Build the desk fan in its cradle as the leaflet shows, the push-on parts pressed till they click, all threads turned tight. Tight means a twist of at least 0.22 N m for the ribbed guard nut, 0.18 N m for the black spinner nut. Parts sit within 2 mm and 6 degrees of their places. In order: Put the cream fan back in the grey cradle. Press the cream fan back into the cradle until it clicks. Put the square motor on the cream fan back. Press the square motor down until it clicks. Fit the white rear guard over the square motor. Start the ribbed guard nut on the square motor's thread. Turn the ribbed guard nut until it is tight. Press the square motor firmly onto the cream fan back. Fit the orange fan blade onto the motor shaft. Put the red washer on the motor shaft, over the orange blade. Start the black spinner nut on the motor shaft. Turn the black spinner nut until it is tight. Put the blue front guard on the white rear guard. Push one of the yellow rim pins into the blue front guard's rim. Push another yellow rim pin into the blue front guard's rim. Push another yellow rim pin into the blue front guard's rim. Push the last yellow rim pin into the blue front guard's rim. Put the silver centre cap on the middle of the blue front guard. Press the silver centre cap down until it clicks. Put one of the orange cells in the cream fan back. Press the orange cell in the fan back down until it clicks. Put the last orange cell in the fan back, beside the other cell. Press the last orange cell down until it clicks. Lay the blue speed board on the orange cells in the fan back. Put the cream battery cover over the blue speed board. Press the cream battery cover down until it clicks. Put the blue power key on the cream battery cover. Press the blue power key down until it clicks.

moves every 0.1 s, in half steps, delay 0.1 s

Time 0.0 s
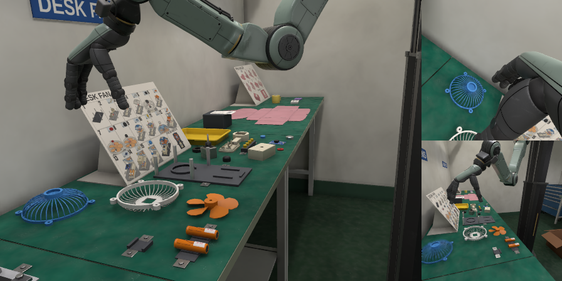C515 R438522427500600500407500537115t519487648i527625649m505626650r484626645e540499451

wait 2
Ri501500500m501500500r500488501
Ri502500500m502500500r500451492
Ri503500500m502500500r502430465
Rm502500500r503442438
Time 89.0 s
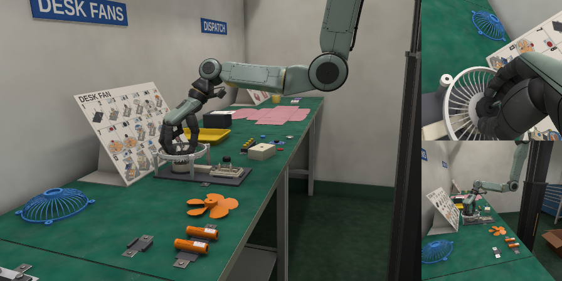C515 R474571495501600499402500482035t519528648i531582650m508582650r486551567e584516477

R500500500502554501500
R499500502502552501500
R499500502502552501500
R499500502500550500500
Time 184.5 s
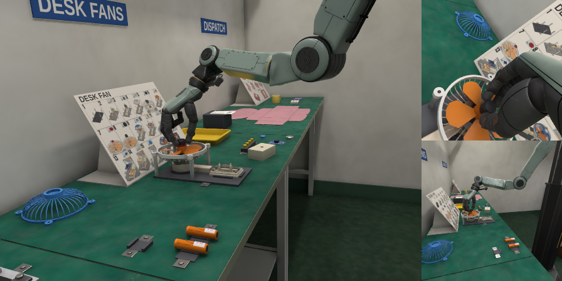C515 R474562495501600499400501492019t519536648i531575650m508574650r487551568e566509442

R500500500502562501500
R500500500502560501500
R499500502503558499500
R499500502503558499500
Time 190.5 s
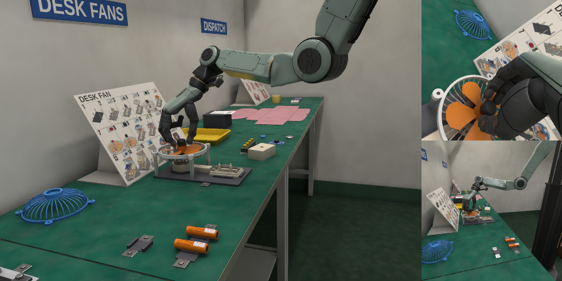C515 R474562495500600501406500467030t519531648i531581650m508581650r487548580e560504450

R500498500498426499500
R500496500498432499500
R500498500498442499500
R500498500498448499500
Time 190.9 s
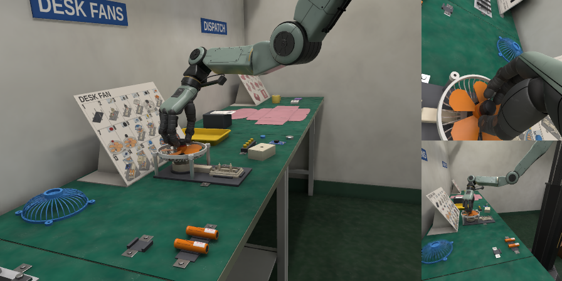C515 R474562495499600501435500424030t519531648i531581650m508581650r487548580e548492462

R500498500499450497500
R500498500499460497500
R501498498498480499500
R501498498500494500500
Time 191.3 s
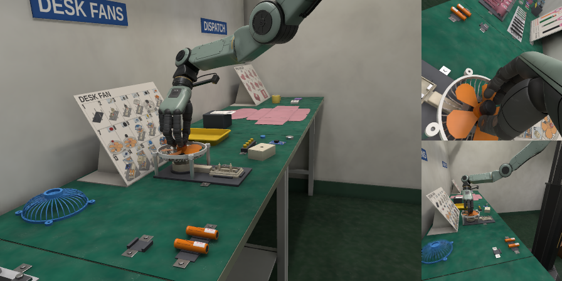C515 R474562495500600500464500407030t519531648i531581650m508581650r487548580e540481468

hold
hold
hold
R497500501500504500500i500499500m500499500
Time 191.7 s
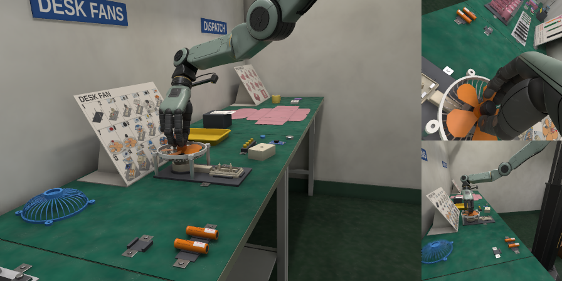C515 R475562495500600500465500406030t519531648i531581650m508581650r487548580e540481468

Rt500504500i500496500m500495500
R500500500500504500500i500495500
Rt500504500i500495500m500495500
Rt500499500i500495500m500495500
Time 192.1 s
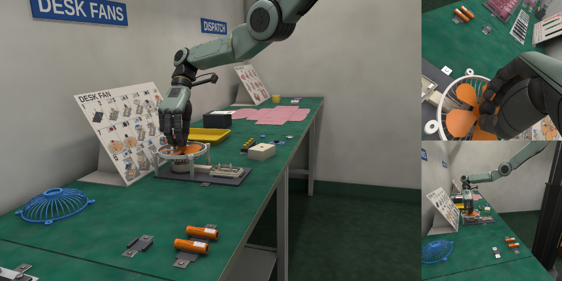C515 R474562495500600500462500407023t520534648i531577650m508577650r487548580e540482468

Ri500499500m500495500
Ri500501500m500494500
Rt500505499i500498499m500499499
Rt501510498i499495499m500498498r500500497
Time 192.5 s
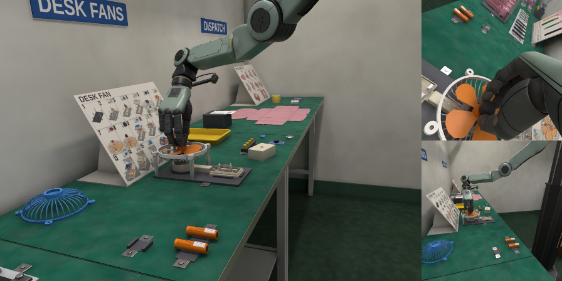C515 R474562495500600500462500407023t519532649i531575650m508572651r487548580e540482468

R502502501500502500500t501509498i499496499m500499498r500500496
R500500500500508500500t500506499i500498500
R500500500500516500500t500506499i500497499m500497499r500500497
R500500500500532500500t501507499r500500497
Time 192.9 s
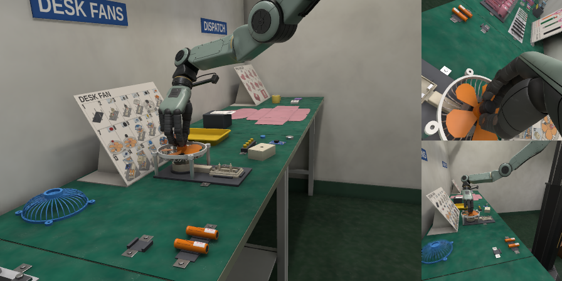C515 R474562495500600500458500409020t519534648i531574650m508574650r487548576e542485466

R500500500500546500500t502508499r500500497
R501500498500552500500t502509498i499496499m500495498r500501497
R501500498500558500500t502511498i499495499m500494498r500501497
R500502500500568500500t502511497i499494498r500501497
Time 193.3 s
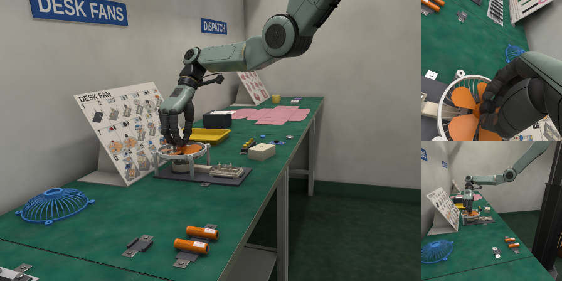C515 R474562495501600500430500429020t519535649i531574650m508574650r487549572e553496458

R500502500502576501500r500501497
R501500498502576501500
R500500500501572503500r500501498
R498502499501570503500
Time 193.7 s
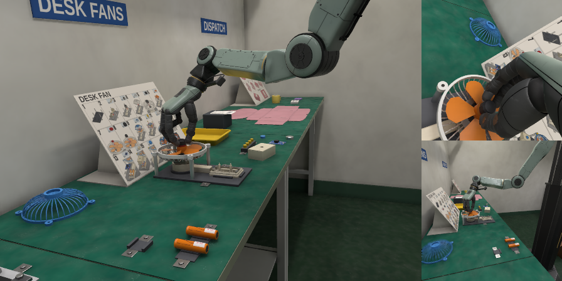C515 R474562495500600500401500484019t519535648i531573650m508574650r486551568e564507445

R498500499500566500500
R500500500501560498500
R500500500503558499500
R498500499502558501500
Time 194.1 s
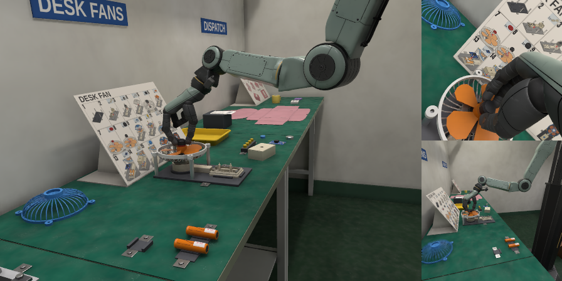C515 R474562496501600499403501526019t519535648i531573649m508573650r486551568e570511435

R498500499502558501500
R500500500503558499500
R499500502501556498500
R497500501501556498500
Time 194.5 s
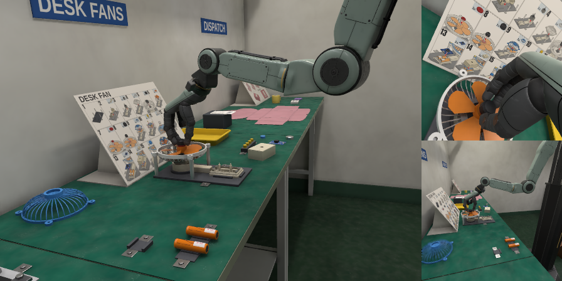C515 R474562495500600499424500565019t519535648i531573649m508573650r486551568e570513430

R497500501501558498500
R498500499501560498500
R500500500501562498500
R500500500501564498500t503511498i499495499r500501500
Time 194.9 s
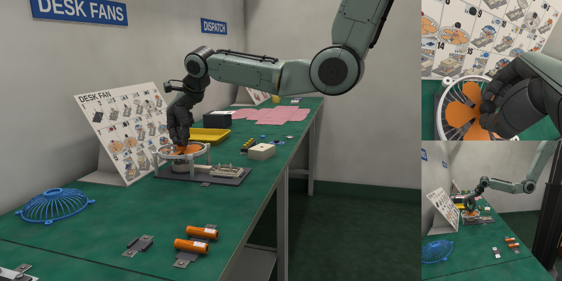C515 R474562495500600499460501592019t519535648i531573649m508573650r486551568e565511429

R497500501501566498500
R497500501501570498500
R500502500501574498500
R500502500499576497500
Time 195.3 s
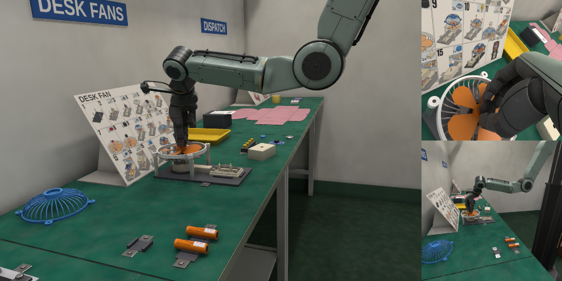C515 R474562496499600500518500598019t520535649i531573650m508573650r486552567e553506431

R499500502499576497500
R499500502499574497500
R500500500499570497500
R500500500499560497500
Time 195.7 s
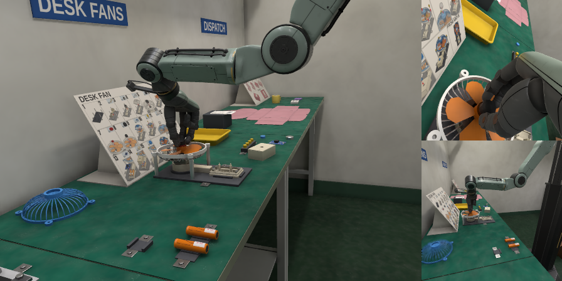C515 R474562495499600500568501574019t520535649i531573650m508573650r486552567e537495437

R500500500499552497500
R500500500497548498500
R500500500497542498500
R502500501498524499500
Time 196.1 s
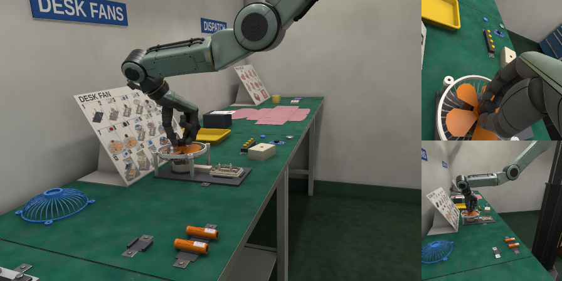C515 R474562495499600500588501548019t520535649i531573650m508573650r486552567e525483444

hold
hold
R500500500499500497500
hold
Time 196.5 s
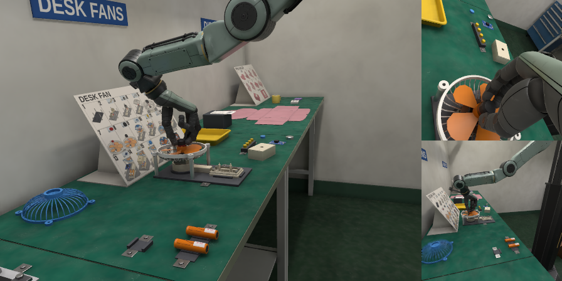C515 R475562495499600500591501542019t520535649i531573650m508573650r486552567e524481445

R499500502500500500500
hold
hold
R500500500500498500500t502508498i499496499m500496499
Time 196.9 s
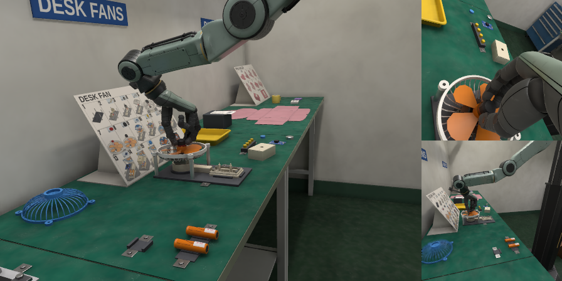C515 R474562495500600500591500542019t520535649i531573650m508573650r486552567e524481445

R500500500500496500500t500502500i500499500m500499500
Rt500499500i500501500m500501500
R500502500500498500500
R500502500500492500500t500499500i500501500m500501500
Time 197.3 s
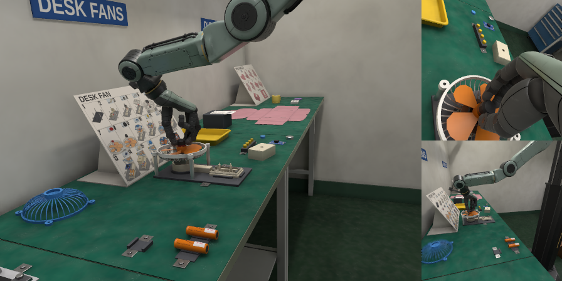C515 R474562495500600500590500544022t520533649i531575650m508574650r486552567e524482445

R500500500500484500500i500501500m500501500
R500500500500468500500t500496500i500504500m500504500
R500500500500452500500t500495500i500506500m500507500r500498504
R501500498500446500500t500498500r500499506
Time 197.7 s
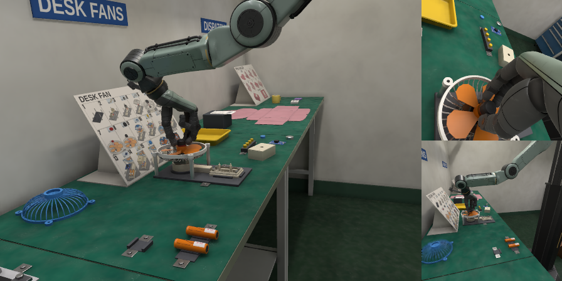C515 R474562496500600499580501559027t520531649i531577650m508577650r486552568e532490440

R501500498502440501500t500501500r500499506
R500502500502430501500r500499506
R500502500502424501500r500499505
R500500500502422501500r500499505
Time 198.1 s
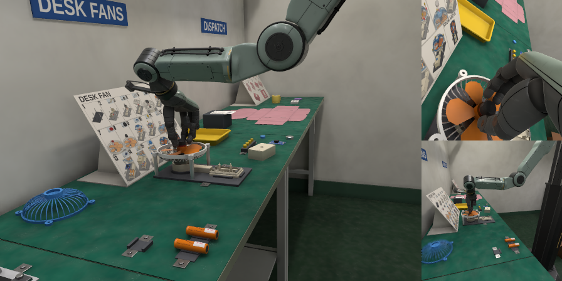C515 R474562496500600499542501591032t520530649i531581650m508582650r487550576e547503433

R500500500500422500500r500499503
R500502500500424500500
R500502500501430503500
R500500500501434503500
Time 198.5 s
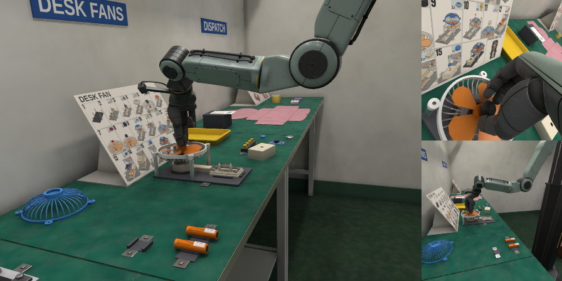C515 R474562496501600500485500599032t520531649i531581650m508582650r487548580e562510430

R500500500501436503500
R500500500499440502500
R500502500499442502500
R499502502499444502500
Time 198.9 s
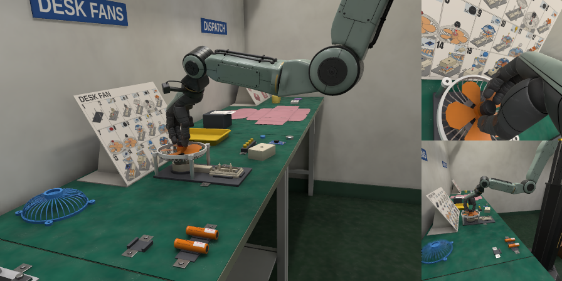C515 R474562495501600500437500578032t520531649i531581650m508582650r487548580e569512430

R499502502499444502500
R500500500499444502500
R500500500499444502500
R499500502497442501500
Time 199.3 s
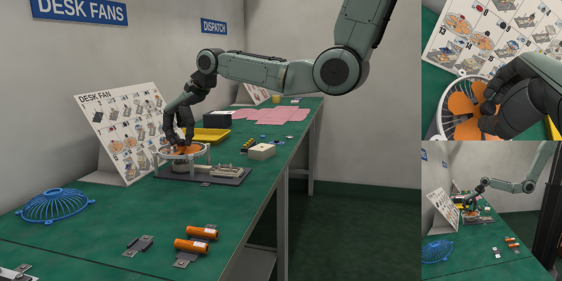C515 R474562495501600501413500549032t520531649i531581650m508582650r487548580e571512433

R499500502497440501500
R500500500497440501500
R500500500497440501500
R500500500498436499500
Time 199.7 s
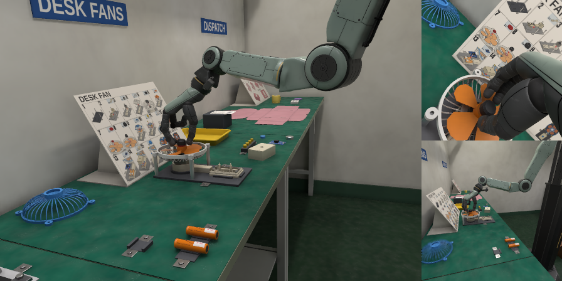C515 R474562495500600501400500505032t520531649i531581650m508582650r487548580e567509441

R500500500498432499500
R500498500498430499500
R500498500498428499500
R500500500498426499500
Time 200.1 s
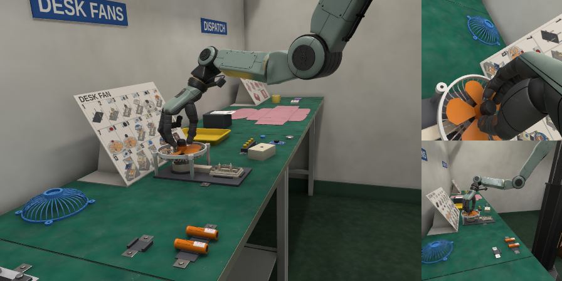C515 R474562495500600501415500448032t520531649i531581650m508582650r487548580e557501453

R500498500497430498500
R500496500497442498500
R500498500498450499500
R501500498499452497500
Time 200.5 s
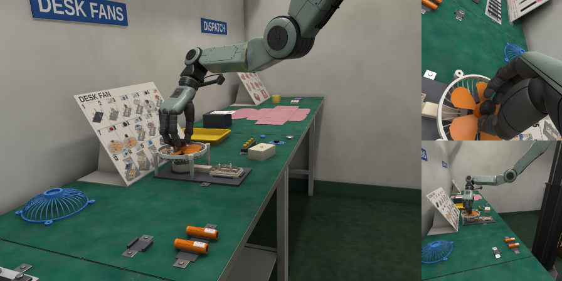C515 R474563495499600500447500415032t520531649i531581650m508582650r487548580e546489464

R499498497499460497500
R500496500500478500500
R500498500500494500500
hold
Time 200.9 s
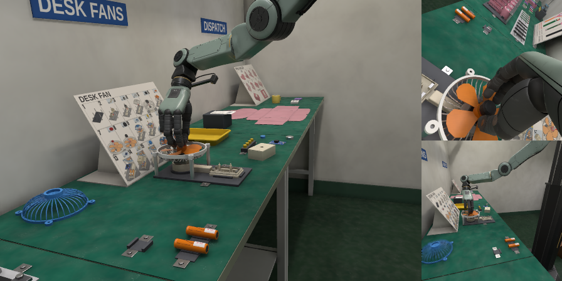C515 R474562495500600500465500406032t520531649i531581650m508582650r487548580e539481468

hold
hold
R500500500500502500500t500502500i500498500m500498500
R500500500500504500500t500506500i500494500m500494500
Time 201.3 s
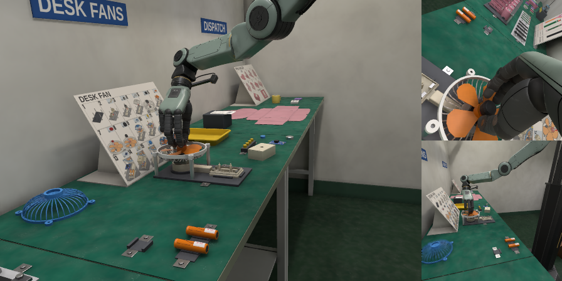C515 R474562495500600500464500407032t520531649i531581650m508582650r487548580e540481468

Rt500506500
R500500500500502500500t500506500i500494500m500494500
Rt500500499i500494499m500494499
Rt500503499i499498499m500498499
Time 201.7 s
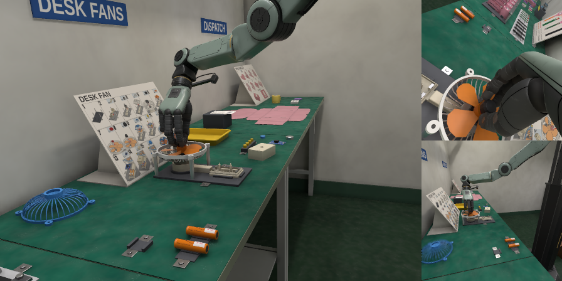C515 R474562495500600500462500407021t520534649i531574650m508575651r487548580e540482468

Rt500509498i499498499m500498498r500500499
Rt501514497i499497499m500497498r500500496
Rt501515497i499495499m499495498
R500500500500502500500t501513497m499494498r500500496
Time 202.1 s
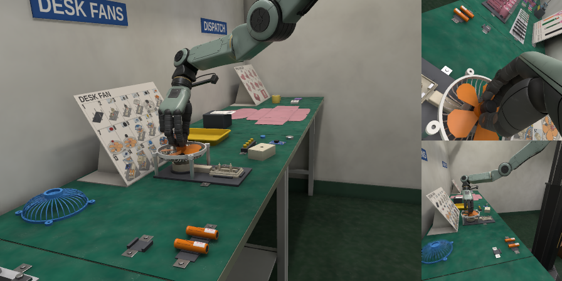C515 R474562495500600500462500407020t520536649i531575650m508575650r487548577e540482468

R500500500500508500500i499494498r500500497
R501500498500516500500r500500497
R501500498500532500500r500501497
R500500500500546500500
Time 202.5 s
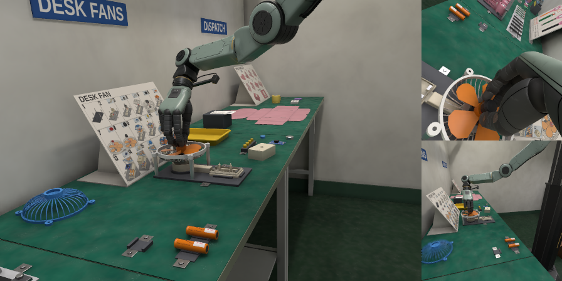C515 R474562495500600500450500414019t519537649i531574650m508576650r487549572e544487465

R500500500500554500500r500501497
R500500500499560502500
R500500500501570503500r500501497
R500500500502576501500
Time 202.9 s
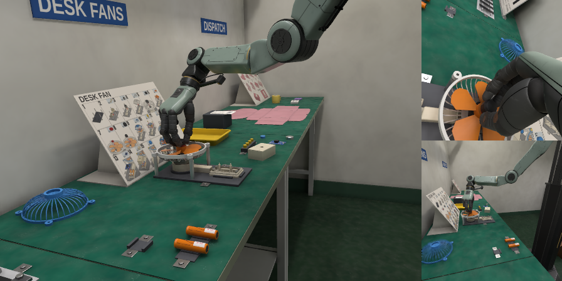C515 R474562495500600500420500439019t519537649i531574650m508576650r487550570e556500455

R500500500500574500500
R498500499500572500500r500501499
R498500499502570501500
R500500500502566501500
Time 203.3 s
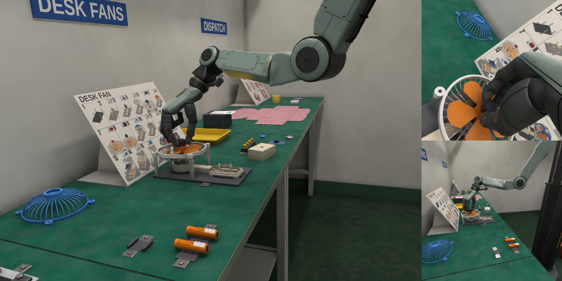C515 R474562495501600499400500492019t519537649i531574650m508576650r487551568e566509442

R500500500502562501500
R497500501503560499500
R497500501503558499500
R499500502502558501500
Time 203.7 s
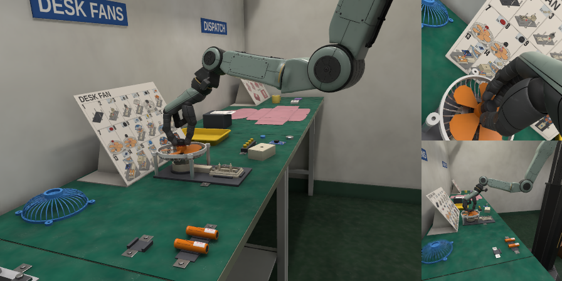C515 R474562495500600499408500538019t519537649i531574650m508576650r487551567e570512433

R499500502500558500500
R499500502501558498500
R499500502501558498500
R499500502501556498500
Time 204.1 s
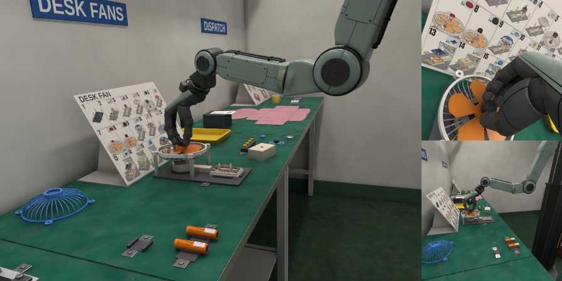C515 R474562495500600499433500575019t518537649i531574650m508576650r487551567e570512430

R499500502501558498500t504512497
R499500502500562500500
R499500502500564500500
R500500500501546498500
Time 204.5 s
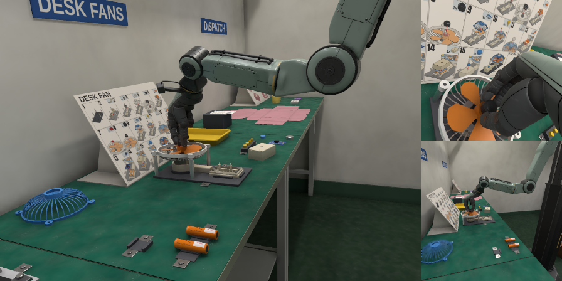C515 R474562496499600499479500598018t518537649i531573650m508576650r487551567e563510430

hold
hold
R502498501t504511497i499497499
R500498500500496500500t502505499i500498500m500497499
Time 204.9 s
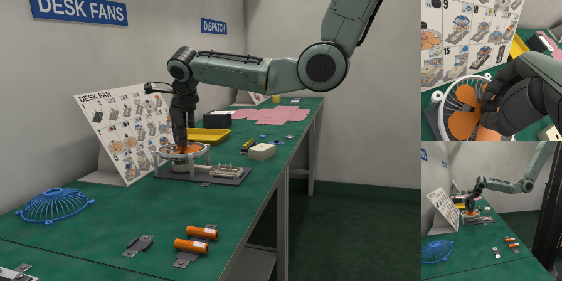C515 R474562496500600500486500599018t518537649i531573649m508576650r487551567e561510430

Rt500499500i500499500m500501500
R500498500500498500500i500501500
R502500501500494500500t500499500m500501500
R502500501500484500500i500501500m500501500
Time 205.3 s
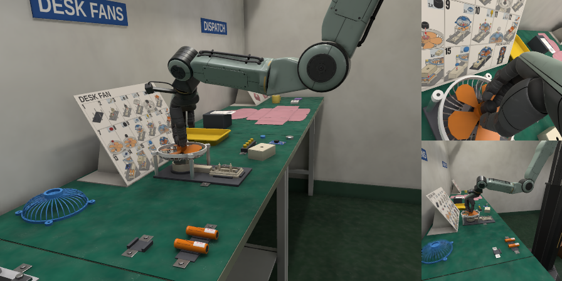C515 R474562496500600500483500598022t518535649i531574650m508577650r487551567e562510430

R500500500500466500500t500499500i500502500m500502500
R500500500500448500500t500495500i500506500m500505500r500499502
R500500500500440500500t501495500m500504500r500498506
R500500500500456500500t502496499r500499506
